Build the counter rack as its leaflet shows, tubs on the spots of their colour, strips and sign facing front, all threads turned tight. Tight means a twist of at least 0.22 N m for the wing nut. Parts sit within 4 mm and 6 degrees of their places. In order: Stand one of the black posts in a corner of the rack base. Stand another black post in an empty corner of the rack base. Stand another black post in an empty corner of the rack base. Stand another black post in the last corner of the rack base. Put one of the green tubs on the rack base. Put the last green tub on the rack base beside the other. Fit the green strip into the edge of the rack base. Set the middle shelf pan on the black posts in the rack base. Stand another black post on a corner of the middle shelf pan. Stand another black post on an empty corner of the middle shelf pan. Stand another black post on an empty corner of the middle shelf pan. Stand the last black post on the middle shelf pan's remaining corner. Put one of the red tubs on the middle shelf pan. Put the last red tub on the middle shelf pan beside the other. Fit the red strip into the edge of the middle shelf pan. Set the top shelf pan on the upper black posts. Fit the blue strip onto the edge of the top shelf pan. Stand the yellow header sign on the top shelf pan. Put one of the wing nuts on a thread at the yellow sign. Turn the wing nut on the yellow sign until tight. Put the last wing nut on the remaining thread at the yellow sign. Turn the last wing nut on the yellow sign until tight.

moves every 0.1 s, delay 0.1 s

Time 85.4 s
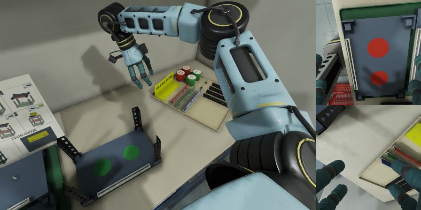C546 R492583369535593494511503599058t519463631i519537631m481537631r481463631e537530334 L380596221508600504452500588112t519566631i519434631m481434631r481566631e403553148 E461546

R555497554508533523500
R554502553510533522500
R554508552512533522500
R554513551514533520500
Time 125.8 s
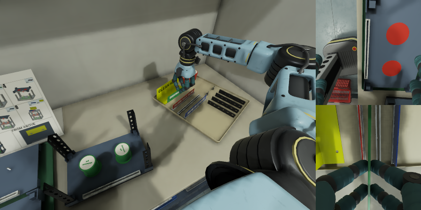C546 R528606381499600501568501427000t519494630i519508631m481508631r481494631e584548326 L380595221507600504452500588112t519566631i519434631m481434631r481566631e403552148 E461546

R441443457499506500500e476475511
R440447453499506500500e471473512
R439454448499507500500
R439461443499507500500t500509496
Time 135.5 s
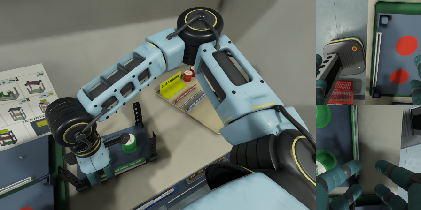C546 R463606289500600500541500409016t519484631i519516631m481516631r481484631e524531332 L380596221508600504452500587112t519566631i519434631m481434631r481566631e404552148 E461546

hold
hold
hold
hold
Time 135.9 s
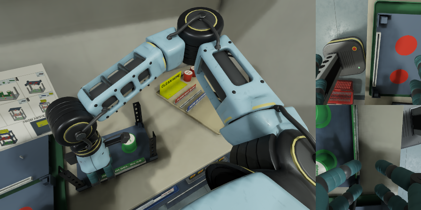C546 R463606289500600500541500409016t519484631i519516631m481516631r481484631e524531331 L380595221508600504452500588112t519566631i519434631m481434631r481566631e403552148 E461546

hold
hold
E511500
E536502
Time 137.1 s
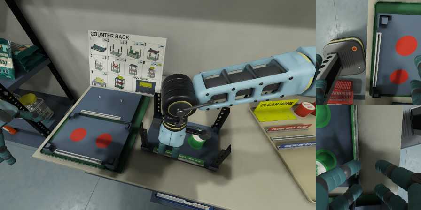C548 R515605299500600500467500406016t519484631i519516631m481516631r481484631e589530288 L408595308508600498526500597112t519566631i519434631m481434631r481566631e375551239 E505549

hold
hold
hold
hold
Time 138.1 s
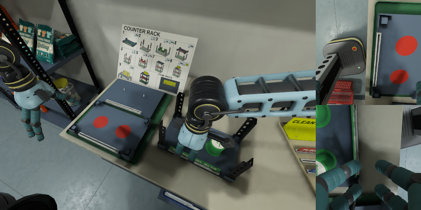C549 R525605297500600500454500411016t519484631i519516631m481516631r481484631e596530276 L420594319508600497538500592112t519583622i519423626m481425627r481575627e377551256 E512549

Li500487491
Li500491493
Li500494495
hold
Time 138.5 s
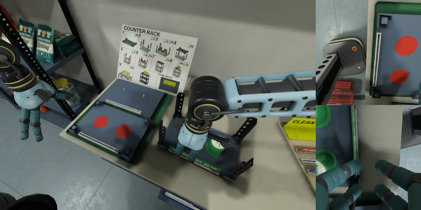C549 R525605297500600500454500411016t519484631i519516631m481516631r481484631e596530276 L420594319508600497538500592112t519591615i519410617m481423626r481577626e377551256 E512549

hold
hold
hold
L502499499
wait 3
Rt500494500i500504500m500503499r500497499
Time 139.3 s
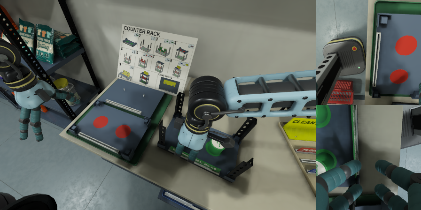C549 R525605297500600500454500411016t519484631i519516631m481516631r481484631e596530276 L420594320508600497538500592112t519591615i519408615m481423626r481577626e377551256 E512549

Rt500490502i500507501m500506501r500494501
Rt500488502m500507501r500493501
Rt500488501i500507501m500507501r500493501
Rt500488501i500507501m500507501r500493501
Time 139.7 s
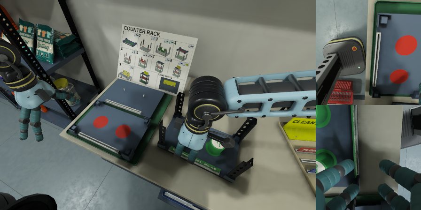C549 R525605297500600500454500411033t519473633i519522631m481522632r481478632e596530276 L420594320508600497538500592112t519591615i519408615m481423626r481577626e377551256 E512549

Rt500488501i500507501m500507501r500493501
Rt500488500i500507501m500507501r500493501
Rt500488500i500507501m500507501r500493501
Rt500488499i500507501m500507501r500493501
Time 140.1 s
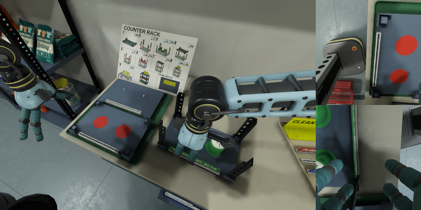C549 R525605297500600500454500411056t519458633i519530633m481529633r481471633e596530276 L420594320508600497538500592112t519591615i519408615m481423626r481577626e377551256 E512549

Rt500488498i500507500m500507500r500493500
Rt500488498i500507500m500507500r500493500
Rt500488497i500507500m500507500r500493500
Rt500488497i500507500m500507500r500493500
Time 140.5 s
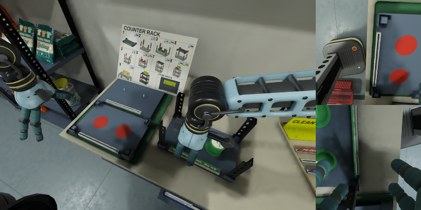C549 R525605297500600500454500411079t519443632i519538633m481537633r481463633e596530276 L420594320508600497538500592112t519591615i519408615m481423626r481577626e377551256 E512549

Rt500488496i500507500m500507500r500493500
R501499499t500488495i500507499m500507499r500493499
R501494499t500489495i500507499m500507499r500493499 L499501500
R501486499t500490495i500507499m500507499r500493499 L498503503
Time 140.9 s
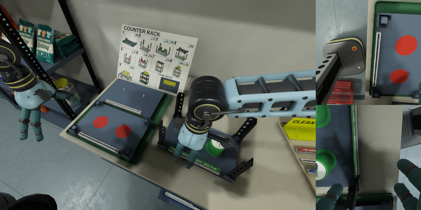C549 R525605297500600500455500411101t519428626i519546633m481545633r481455633e596530276 L420594320508600497538500592112t519591615i519408615m481423626r481577626e377551256 E512549

R499473499t500493496i500507499m500507499r500493499 L496507508
R494463502t500494497i500507499m500506499r500493499 L495510514
R477466511500499501500t500496498i500507499r500493499 L493515520
R458475522501498503500t500496498i500507498m500504499r500493498 L491519527500501500500
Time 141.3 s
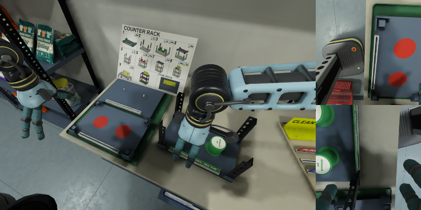C549 R524597297500600500454500411112t519418622i519553632m481552632r481447632e596528275 L418597323508600496538500592112t519591615i519408615m481423626r481577626e377551257 E512549

R442487531501498504500t500496498i500507498m500503500r500493498 L488524533
R433494535502498504500t500496498i500507498r500493498 L486527538501501500500
R429498537503498504500t500496498i500507498r500493498 L485529540501501501500
R429502536503498505500t500496497i500507498m500502500r500494498 L485530541
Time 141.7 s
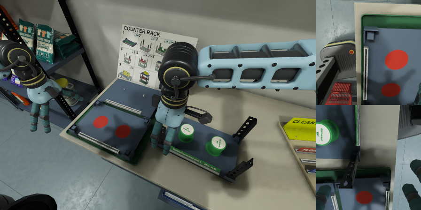C549 R507592307497600500456499410112t519413619i519561630m481556632r481439630e583527281 L415604333509600495539501592112t519591615i519408615m481423626r481577626e379551264 E512549

R437513532503498505500t500495496i500507497m500502500r500495498 L486530542502501501500
R448527526503498505500i500507497m500502500r500496499 L486530542
R468547516i500507497m500502500 L487528539
R486561507i500506498m500502500r500498500 L488525536501501501500
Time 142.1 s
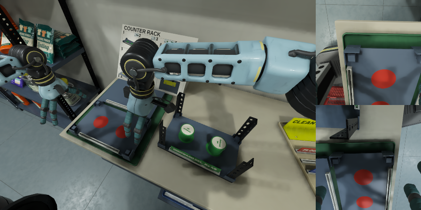C549 R488597317493600502458499409112t519408615i519569627m481558632r481434628e565531287 L411613346508600496540501592112t519591615i519408615m481423626r481577626e382552274 E512549

R500566500i500505498m500502500r500498500 L490521530
R506561496i500504498m500502499r500497499 L492517524
R508549495i500504498m500503499r500497499 L494513517
R506535495m500502500r500497499 L496509512502501500500
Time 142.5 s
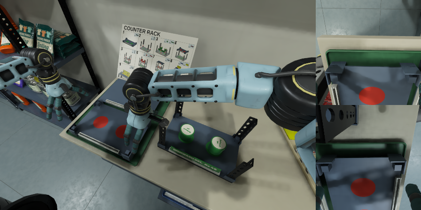C549 R487616317492600503459499409112t519408615i519575624m481560631r481431628e560540288 L407620355508600495541501591112t519591615i519408615m481423626r481577626e387554282 E512549

R504520497
Ri500502499m500501500r500498499
R502503498m500502499r500498499
R502501498
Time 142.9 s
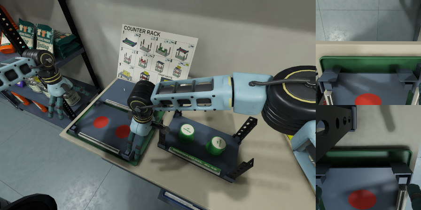C549 R488622317492600504459500409112t519408615i519577623m481562631r481428627e561544289 L406622358508600496542500591112t519591615i519408615m481423626r481577626e388554285 E512549

Ri500501500m500502500
Ri500501500m500501500r500499500
Ri500501500
R502501499i500502499m500502500r500499500 L502501498
R504504498i500502499r500498500 L504503497500499500500
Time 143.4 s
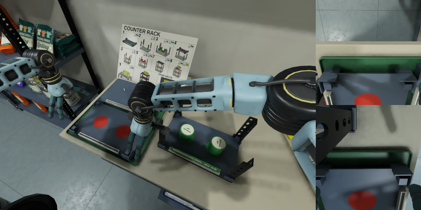C549 R488623317492600504459500409112t519408615i519579623m481564631r481427626e561544289 L406622358508600497542500591112t519591615i519408615m481423626r481577626e388554285 E512549

R506509497500499500500i500502499r500498499 L507507495
R508514497i500502499m500503499r500498499 L510512494500498500500
R507520497m500503499r500497499 L510519494
R506525498500499499500i500502499m500503499r500498499 L509525495
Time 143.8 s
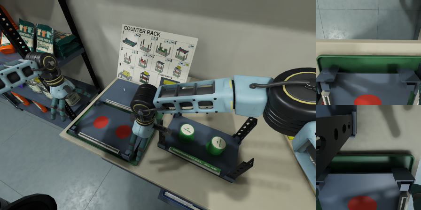C549 R489626316492600503459500409112t519408615i519581622m481567630r481424625e562545289 L408625357508600497540500591112t519591615i519408615m481423626r481577626e388555284 E512549

R504526498r500498499 L506526496
R501524498r500498499 L504524497500500500500
R501519499i500502499 L502519498
R501513499 L502513498
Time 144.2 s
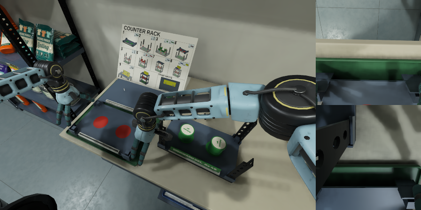C549 R490633316493600503460500408112t519408615i519583621m481569630r481422624e561549289 L410633356508600496540500592112t519591615i519408615m481423626r481577626e389557285 E512549

R501507499r500498499
Ri500502499 L501503498
hold
Rr500498499
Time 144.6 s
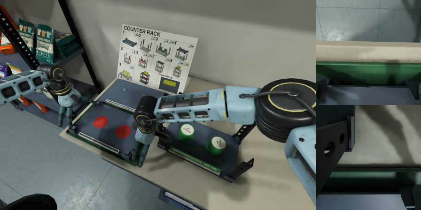C549 R490636316493600503460500408112t519408615i519585620m481569630r481420624e560551289 L410635356508600496540500592112t519591615i519408615m481423626r481577626e389558286 E512549

Ri500502499
hold
R500500499i500502499r500498499
R499500500i500502498 L503499498
R496500500i500503498 L505499497
R495499501r500499499 L507499496
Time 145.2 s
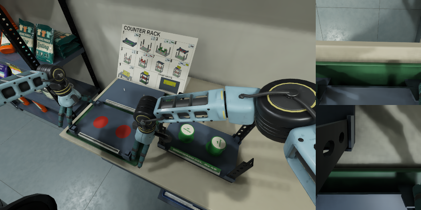C549 R490636317493600503460500408112t519408615i519588618m481569630r481417622e560551289 L410636356508600496540500592112t519591615i519408615m481423626r481577626e389558286 E512549

R494499502 L508499496e501497502
R494499502i500502498 L508499496m500500499
R493499502r500501501 L509498496
Rm500501500r500502502 L509499496r500501499
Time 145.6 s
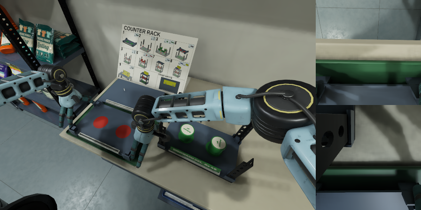C549 R489636317493600503460500408112t519408615i519591616m481570630r481417621e559552289 L411636355507600497540500592112t519591615i519408615m481423626r481577626e389557286 E512549

Lm500499500
Lr500500499
Rr500501501 Lm500502502
Ri500500501r500499500 Lm500501501
hold
L509498497
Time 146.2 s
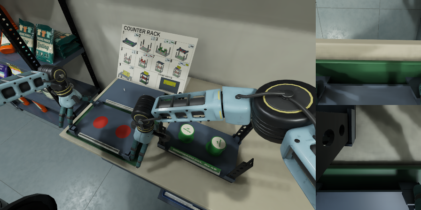C549 R489636317493600503460500408112t519408615i519592615m481570630r481417622e559552289 L411636355507600496540500592112t519591615i519408615m481423626r481577625e389557286 E512549

R494495501 L509494497
R494490501 L509489497
R494481501 L509481497
R495471500 L510472496
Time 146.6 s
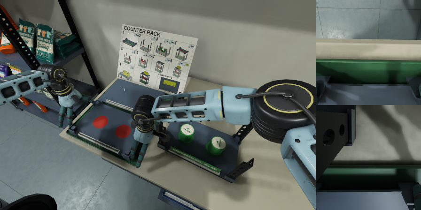C549 R489636317493600503460500408112t519408615i519592616m481570630r481416622e559551289 L411635355507600496540500592112t519591615i519408615m481423626r481577625e389557285 E512549

R496459500 L511460496
R497450500 L512451496
R498442500e504470497 L513444496
R499438500 L514439496
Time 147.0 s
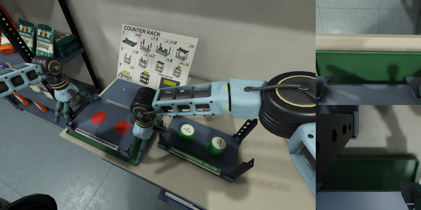C549 R489626317493600503460500408112t519408615i519592616m481570630r481416622e561546289 L411625355507600497540500591112t519591615i519408615m481423626r481577625e388554284 E512549

R501435499 L516437495
R503434499 L518436495
R509436497 L524437494
R516439496500501501500 L531440493
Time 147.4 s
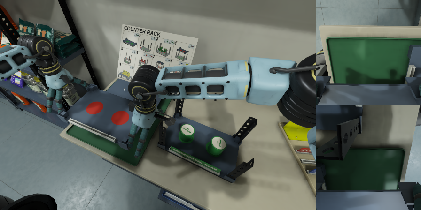C549 R491608317493600504460501408112t519408615i519592616m481569630r481416622e565536287 L413607355507600497540500591112t519591615i519408615m481423626r481577625e387551282 E512549

R526447494 L542448491
R536456492 L552457490499500500500
R545469490500501501500 L561470488e514488518
R551480489 L567481487499501499500e515491519
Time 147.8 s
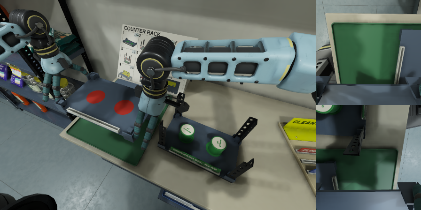C549 R499592315493600504459501409112t519408615i519592616m481569630r481416622e574528284 L421591353507600497541500591112t519592615i519408615m481423626r481577625e389548285 E512549

R554489488500501501500 L570490486
R555494487500501500500 L572495485
R556497487500502500500 L572497486500501499500
R556498487 L573498486
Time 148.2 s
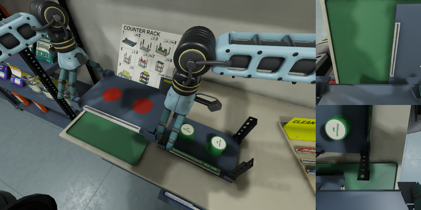C549 R516587311492600504458500409112t519408615i519592616m481570630r481416622e590527277 L439587351507600496542501591112t519592615i519408615m481423626r481577625e393546290 E512549

R557499488 L573499485
R557499488500501500500 L573499485500500499500
R557499488500501500500e539507463 L573499485500500499500
R557499487 L573499485500500499500
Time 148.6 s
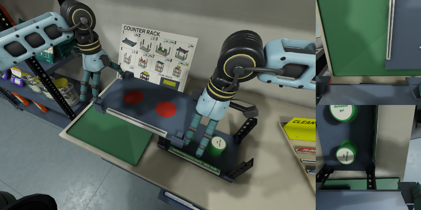C549 R537588307492600504457500410112t519408615i519592616m481569630r481416622e609530264 L460587348506600496544501590112t519592615i519408615m481423626r481577625e402545300 E512549

R556499487500501500500 L572500485500501499500e542493527
R556499487500501500500 L572500484
R556499488500501499500 L572500484
R556499488500501499500 L572499484500500498500
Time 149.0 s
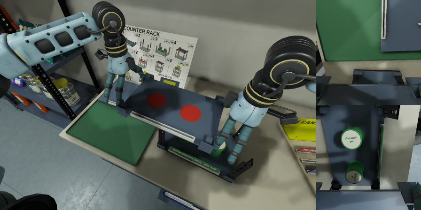C549 R553588303492600504455500411112t519408615i519592616m481569630r481416622e617532253 L477587345506600496545501589112t519592615i519408615m481423626r481577625e410543305 E512549

R554499488501501499500 L570499485500500498500
R550501489 L566500486
R540506491501501500500 L556506487500500499500
R529512494 L544512488
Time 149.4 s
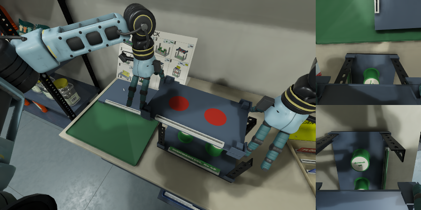C549 R571588299492600504454500411112t519408615i519592616m481569630r481416622e625538238 L496587342506600496546501589112t519591615i519408615m481423626r481577625e424542311 E512549

R515514497 L529515491
R504514499500500499500 L518514492500499498500
L511509494
R494504501 L508505494
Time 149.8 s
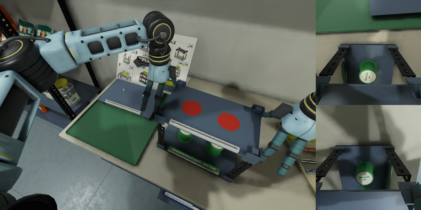C549 R580592297492600504453499412112t519408615i519592616m481569630r481416622e626542231 L505592341506600496547501588112t519591615i519408615m481423626r481577625e431544314 E512549

hold
hold
hold
hold
